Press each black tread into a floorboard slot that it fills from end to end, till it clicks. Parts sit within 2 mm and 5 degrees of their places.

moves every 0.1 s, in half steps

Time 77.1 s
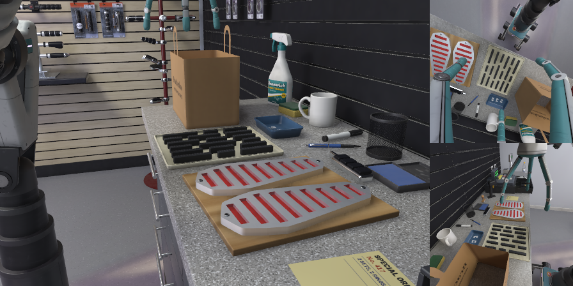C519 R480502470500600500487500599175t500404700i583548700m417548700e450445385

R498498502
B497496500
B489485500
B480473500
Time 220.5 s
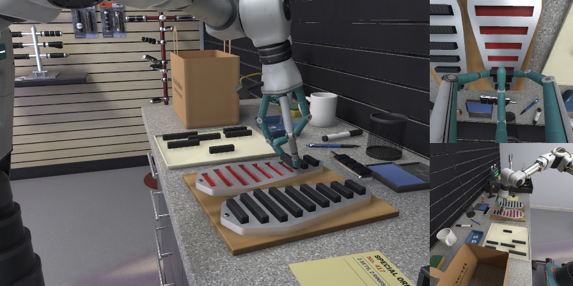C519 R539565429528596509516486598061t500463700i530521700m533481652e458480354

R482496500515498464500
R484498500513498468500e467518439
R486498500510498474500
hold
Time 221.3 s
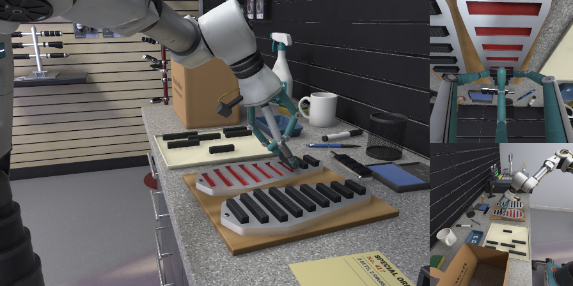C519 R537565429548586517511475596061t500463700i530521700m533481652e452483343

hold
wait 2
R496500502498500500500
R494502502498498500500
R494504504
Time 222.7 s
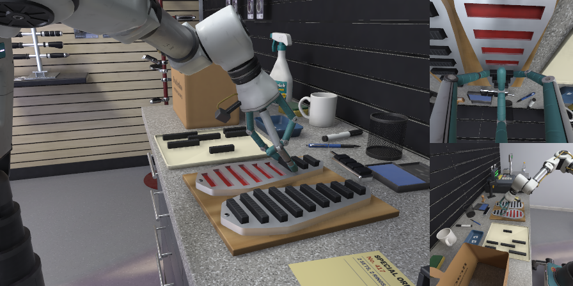C519 R537567429548586517509476597061t500463700i530521700m533481652e452484343

hold
Rt500485500i513507500
Rt500479499i519511499
Rt500478499i520512499
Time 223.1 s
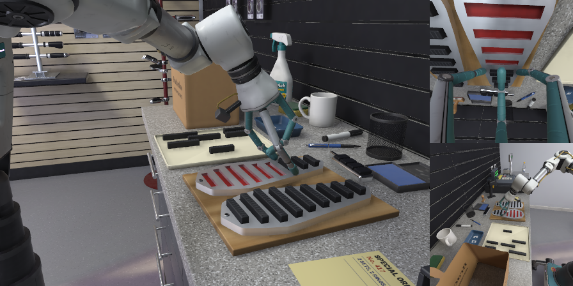C519 R537567429549586517509476597080t500448699i541528699m533481652e452484343

Ri516510499
Rt500503501i507502501
Rt500511501i494495501
Rt500511501i489491501
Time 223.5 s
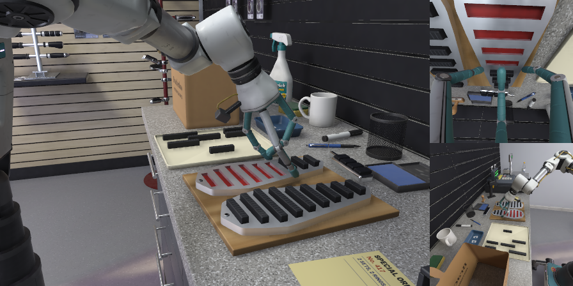C519 R537567429548586517509476597085t500448700i548531700m533481652e452485343

Rt500513500i485488500
Rt500516500i483484499
Rt500521499i480480498
Rt500524497i481477497
Rt500526496i483474497
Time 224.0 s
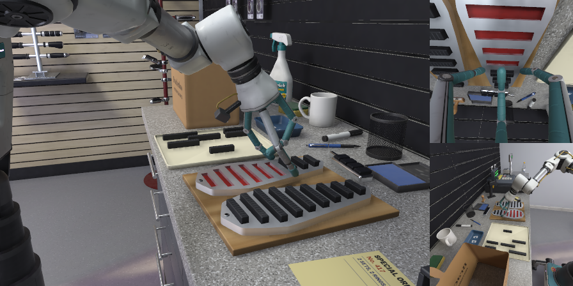C519 R537567429548586516509476597082t500450700i545531700m533481652e452484343

Rt500527497i485472497
hold
R498496504
R498492504
R498484504
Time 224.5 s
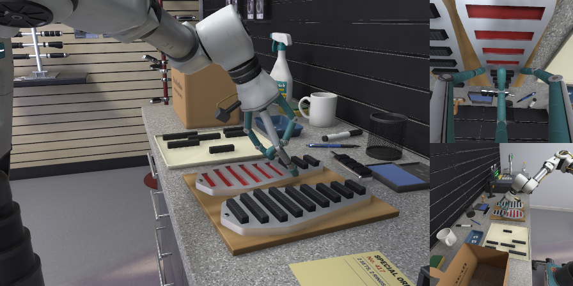C519 R537567429548586517510476597082t500450700i545531700m533481652e452484343

R498472506
R498462506
R496462504
Rt500476501i495495499
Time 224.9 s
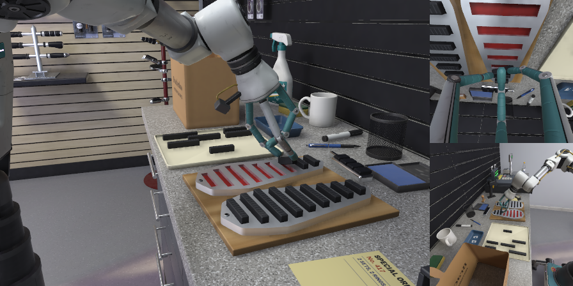C519 R537562429549586516510476597051t500473698i531504697m533481652e451483343

Rt500472503
Rt500472502
R496496502t500497500
Rt500506499
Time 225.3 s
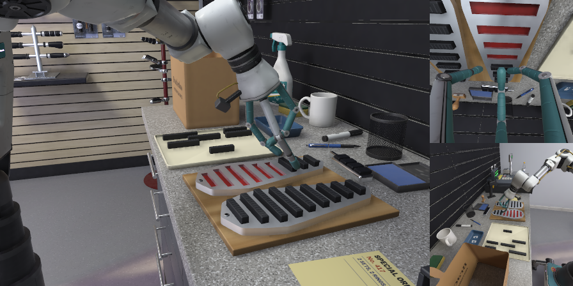C519 R537562429548586517509476597071t500443701i530504697m533481652e451482343

R498496502500502502500t500500499i495511502m475514532
R498490502500506504500t500501499i490508502m449529547
R500482502502516508500t500506500i489504502m453527540
R500480504504530516500t500512500i496500501e513474534
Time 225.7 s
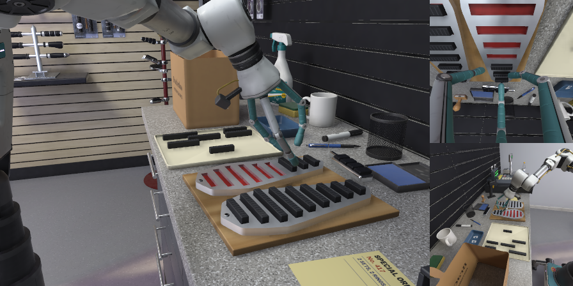C519 R537561429547587515513476596046t500449699i522512699m489506696e451482343

R502480506506546524500t500512500i497499500
R504484508505558530500t500512500
R504490508505566534500t500512500
R506492508507570536500t500512500
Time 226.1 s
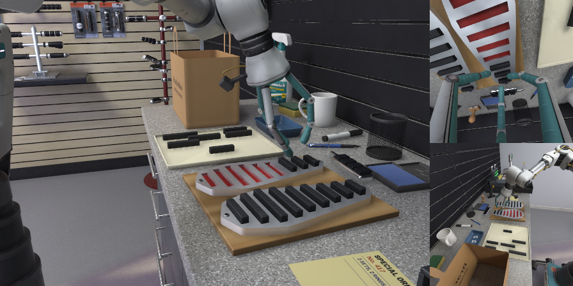C519 R537559429536593505546478586038t500467700i519511699m482510700e455477352

R504494506507572538500t500512500
R506494506507572538500t500504499i493496498m506497498e533492575
R506496506507572538500t500514495i479488492m520488492
R506496504505568534500t500503500i501500500m499501500
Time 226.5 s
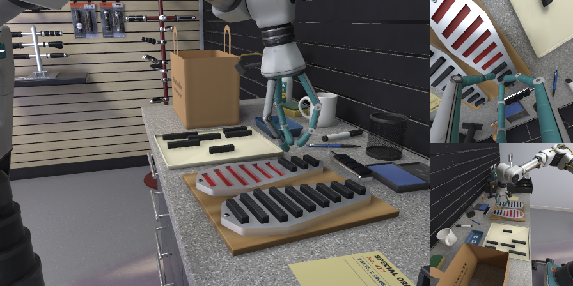C519 R537559429516599499579487560009t500481697i506504695m494503695e460475363

R504498504505562532500t500509498i495497498m505497498
R502504502506550526500t500496503i512507505m488507505
R500508502504538520500m493504502
R500512500502524512500
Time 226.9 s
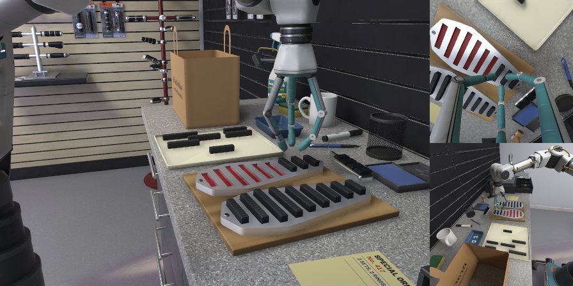C519 R537560429502600500593498537027t500479699i517510700m483510699e464477371

R498512500500514506500
R498510502
R498504502500504502500
hold
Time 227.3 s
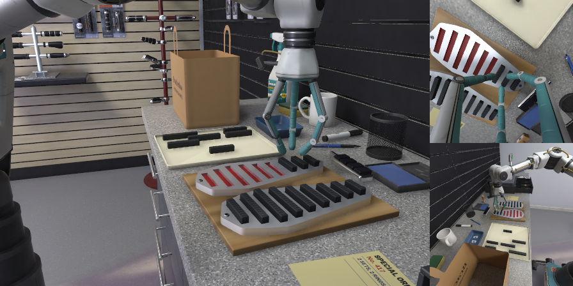C519 R537562429500600500594500533029t500479700i518510700m482510699e465479372

hold
R498498502
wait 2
R494498514500492498500
R487500530500484498500e504498514
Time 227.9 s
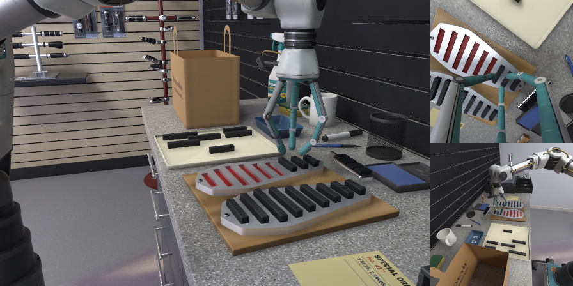C519 R537562430500600500594500534029t500479700i518510700m482511699e465479373

R479500560500468500500
R471500588500452500500
R462500611500438500500
R456500627500430500500e515508564
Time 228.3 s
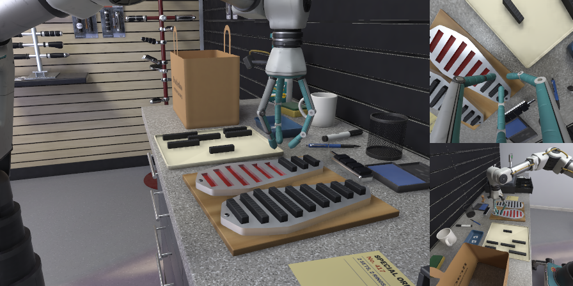C519 R534563441500600500585500552029t500479700i518510700m482511699e467479378

R454500633500426500500e517508576
R454500637500424500500e515510582
R454500637500424500500e513514584
R454500637502424500500e514518590
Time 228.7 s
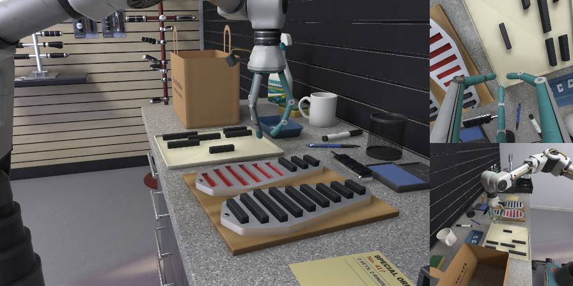C519 R526563464500600499554501584029t500479700i518510700m482511699e469479391

R454500637502424500500e510520592
R454500637502424500500e508524598
R452502637500424500500e500524602
R454504635500424500500e496526606
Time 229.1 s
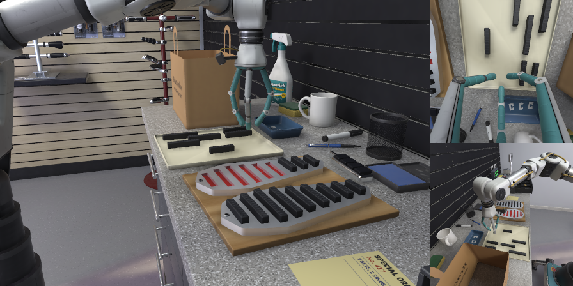C519 R519564485500600500515500599029t500479700i518510700m482511699e470482406

R456502627500430500500
R460504613500436500500
R466510593502448500500
R475518572502460498500
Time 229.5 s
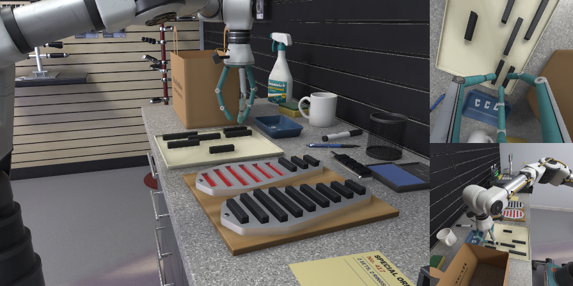C519 R514565502499600500482500598029t500479700i518510700m482511699e469486421

R483522548502474498500
R488522528500484498500
R494518514500492500500
hold
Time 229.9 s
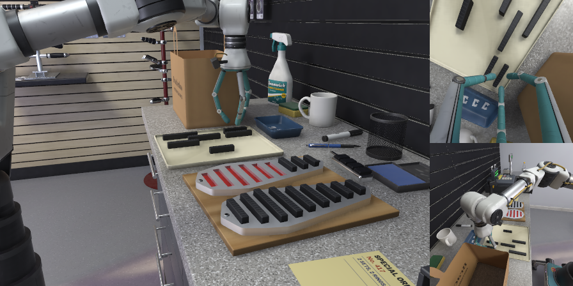C519 R512568507500600500473500596029t500479700i518510700m482511699e469489425

R496506504
hold
hold
hold
R498508500e498500504
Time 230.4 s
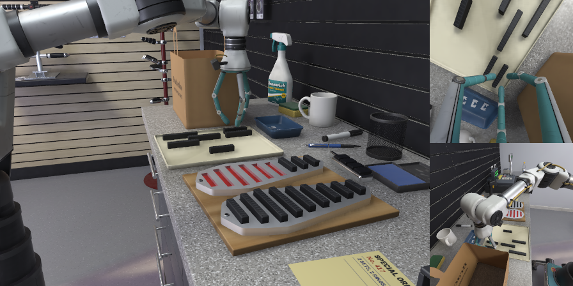C519 R512569507500600500472500596029t500479700i518510700m482511699e469490426

R498518500e500506506
R498524500
R496524502
R498518502
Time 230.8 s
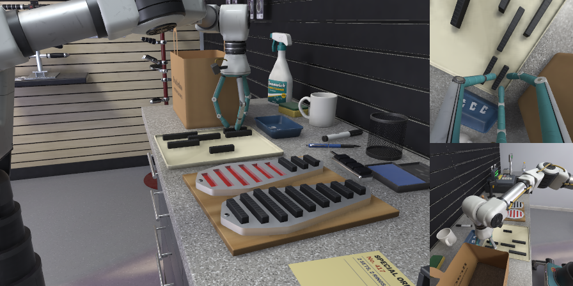C519 R512572507500600500472500596029t500479700i518510700m482511699e469491426

hold
hold
hold
hold
Rt500510500i493496500m507496500
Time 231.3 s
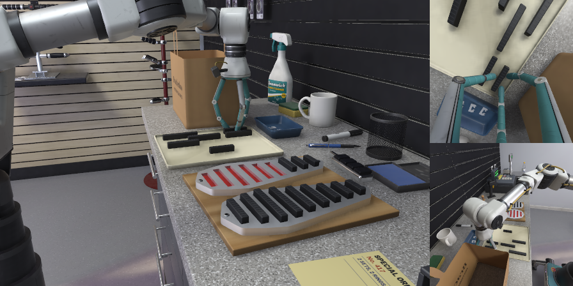C519 R512574507500600500472500596029t500479700i518510700m482511699e469491426

hold
hold
Rt500507499i496497499m504497500
Rt500510498i495496498m505495499
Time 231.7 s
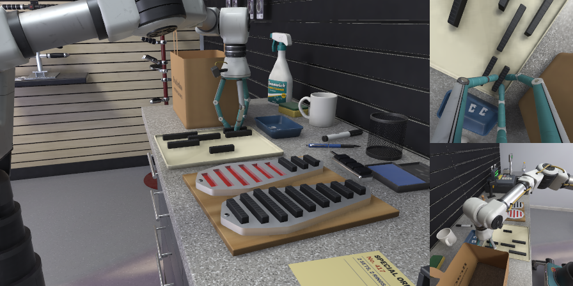C519 R512574507500600500473500596018t500486700i513508700m487508700e469491426

Rt500513497i494494497m507494499
Rt500514496i493492496m508492498
Rt500515494i493490495m509491496
Rt500516493i493488495m508489495
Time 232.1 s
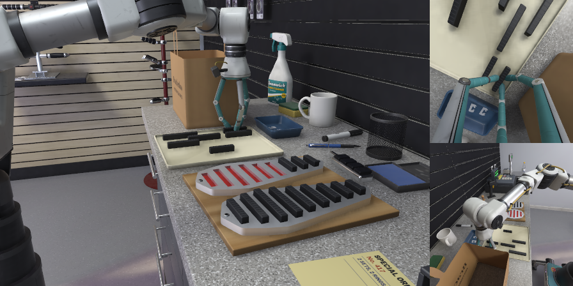C519 R512574507500600500473500596015t500488700i511509700m489508701e469491426

hold
hold
hold
R498480502
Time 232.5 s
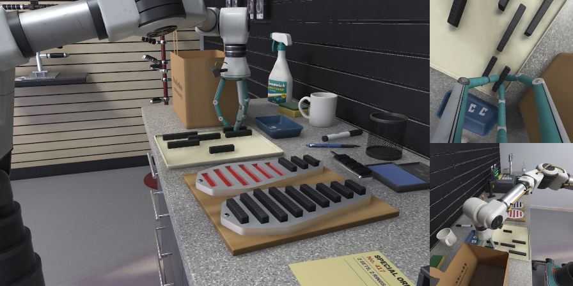C519 R512574507500600500472500596014t500488699i512508699m489508700e469491426

R498462500500502500500
R500444488500508498500
R502440472500516498500
R507448442500530500500e503466448
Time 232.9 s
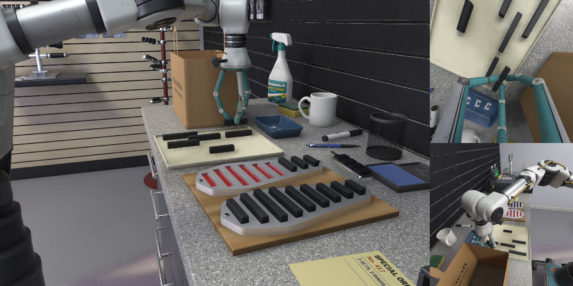C519 R513566505500600500477500597014t500488699i512508699m489508700e469488424

R513462414500546500500e507464426
R518476388500560500500e508466400
R520488372500568502500e508474392
R522494364500572502500e502478382
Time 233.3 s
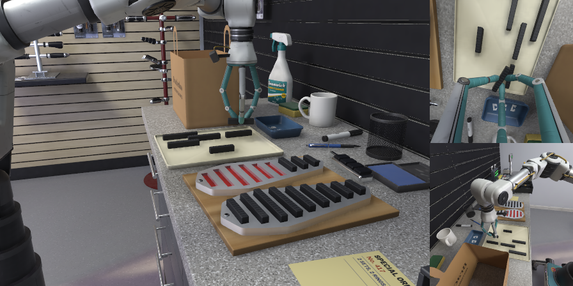C519 R516563488500600500508500600014t500488699i512508699m489508700e470482410

R522498362500574502500e498482386
R522498360498574500500e492482388
R522498360498574500500e488484394
R524496362498574500500e482486396
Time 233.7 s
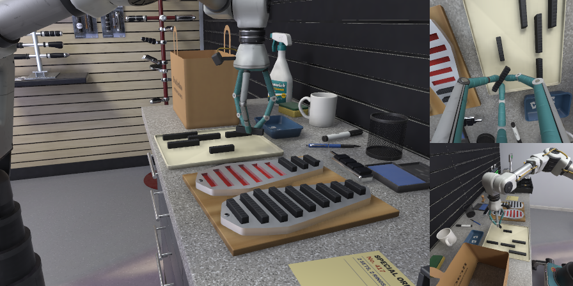C519 R520562466500600500546500589014t500488699i512508699m489508700e469479392

R524498362500574502500e480490400
R522498362498576502500e476492404
R522498362498574500500e476496408
R520496372498570500500e473494418
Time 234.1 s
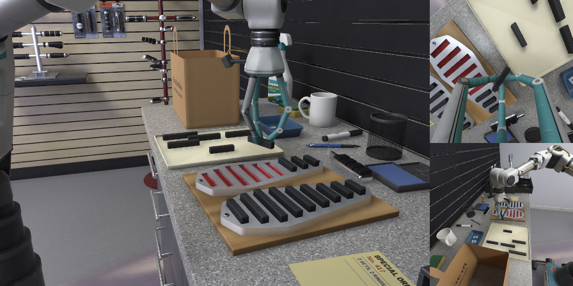C519 R523563447500600500574500567014t500488699i512508699m489508700e465477376

R518498384498562500500
R516502408500550500500
R511508430498538500500
R507514454498526500500
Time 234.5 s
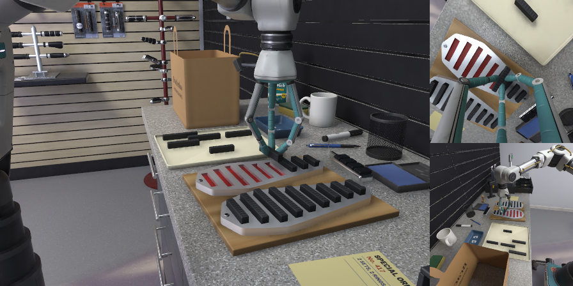C519 R526563431500600500591500542014t500488699i512508699m489508700e462476366

R502518474498516500500
R500516488
R498512496
hold
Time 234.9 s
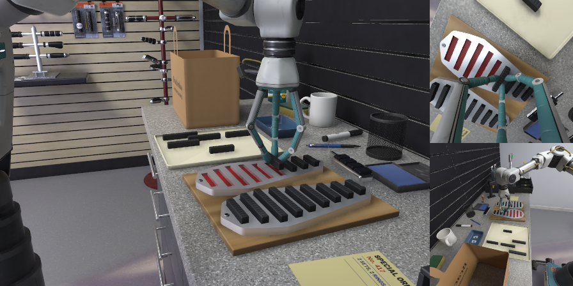C519 R527566427500600500593500536014t500488699i512508699m489508700e462478364

hold
hold
R498498502
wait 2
R504500500502502500500
R508504498502504500500
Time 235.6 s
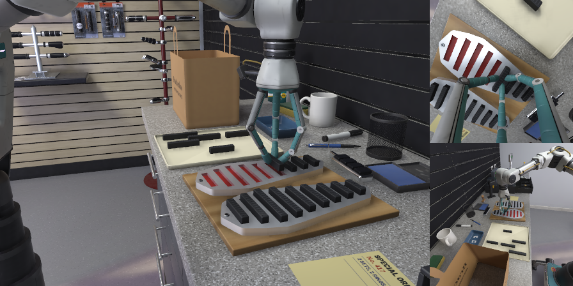C519 R527567427500600500594500535014t500488699i512508699m489508700e462478364

R508508496
R504512498
R500512500
R498510502
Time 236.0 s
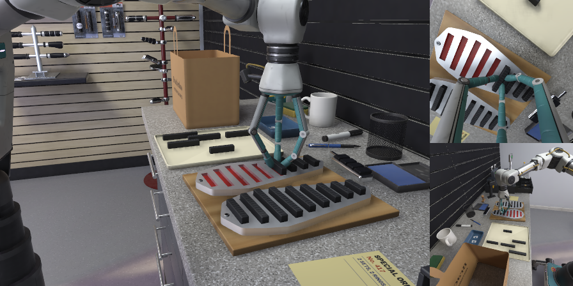C519 R529569426499600501594500534014t500488699i512508699m489508700e462479364

hold
hold
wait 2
Rt500501500i500499500m500499500
R500496502t500499500i500500501m500500501
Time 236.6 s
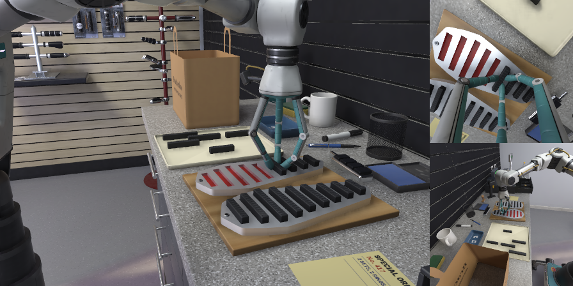C519 R529569426499600501594500534014t500488700i512508699m489508700e462480364

Ri501500500m499500500
Rt500500499i501500500m499500500
Rt500499499i502501499m498501499
R498492502t500498500i503501500m497501500e500496504
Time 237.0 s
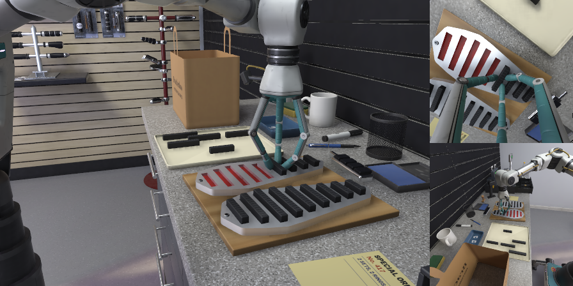C519 R529569426499600501594500534019t500485699i513510699m488509700e463480364

R498482502t500493500i506503500m494503500
R498472504i505502500m495501500
R494470516500492498500t500496500i503500500
R491474532500482498500
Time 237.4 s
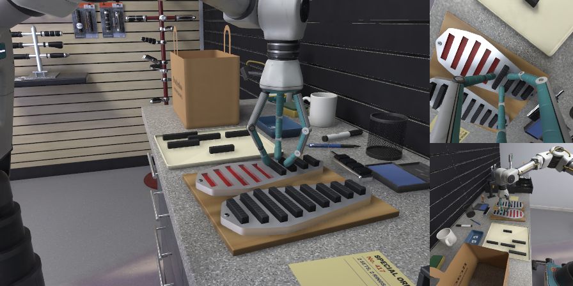C519 R529566427500600501594500535031t500478700i519512699m482511700e462478365

R485480564500464500500
R478486594498446500500e521502556
R474492620498430500500e525502574
R470494635500420500500e527506584
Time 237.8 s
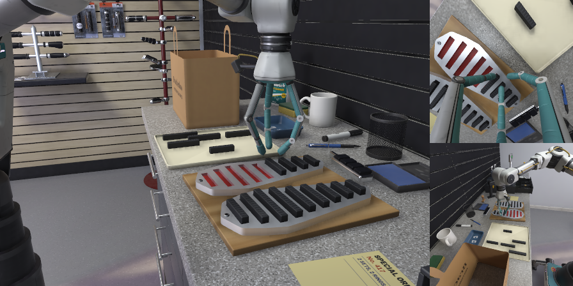C519 R527564436500600500585500552031t500478700i519511699m482511700e464477372

R468496643500416500500e528514593
R468498645500414500500e526516598
R467498647500412500500e522520602
R465498647500412500500e520522608
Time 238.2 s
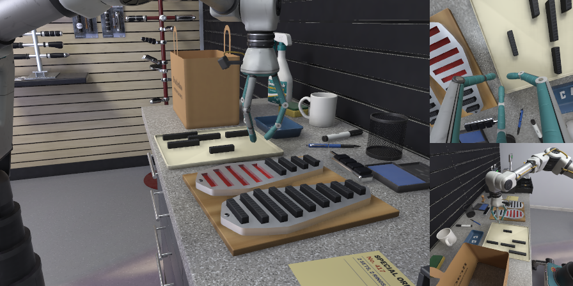C519 R522564460500600500549500587031t500478700i519511699m482511700e468479387

R466498647502412500500e516524612
R468498645502414500500
R470500638502418500500
R472504624500426498500
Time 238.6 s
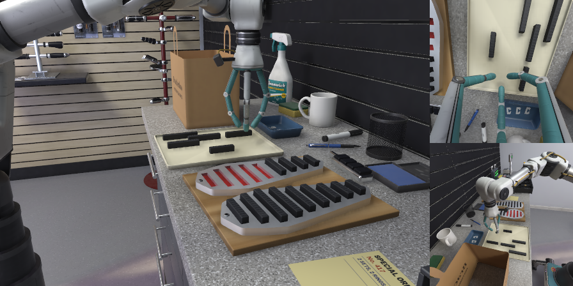C519 R517564483499600500505500600031t500478700i519511699m482511700e470482404

R476508600500440498500
R481514576500454498500e497522566
R487520550502470500500
R491522532502482500500
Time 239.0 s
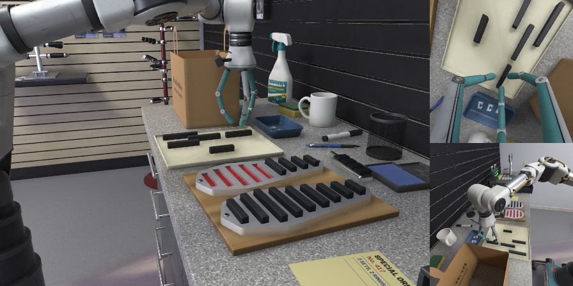C519 R515566496500600500476500597031t500478700i519511699m482511700e470486416

R494520516
R496514508
hold
hold
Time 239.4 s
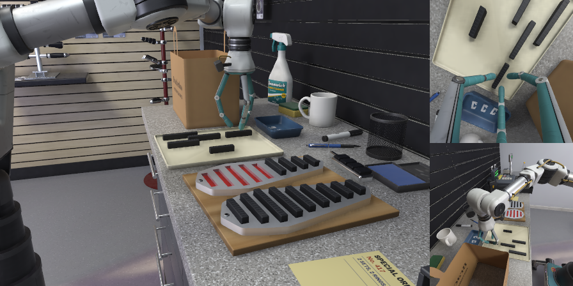C519 R514569498500600500473500596031t500478700i519511699m482511700e470488417

hold
hold
R498508500
R498518502
R498524502
